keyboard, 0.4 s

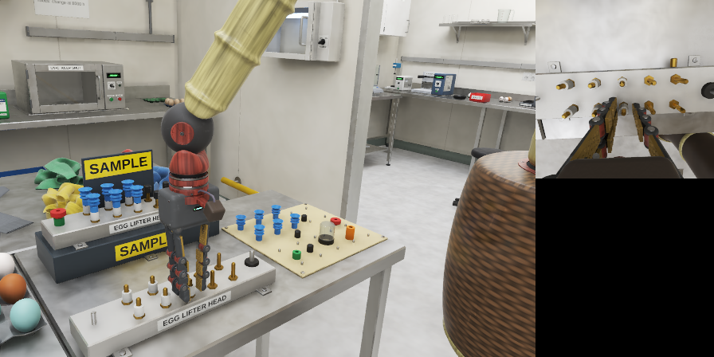R -117 408 644, 1 100 0, 75 -1 66, 28. Base. Camera 1319, 1 31 95, 100 -5 0

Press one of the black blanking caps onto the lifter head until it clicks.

> d1 r13 w1 x1
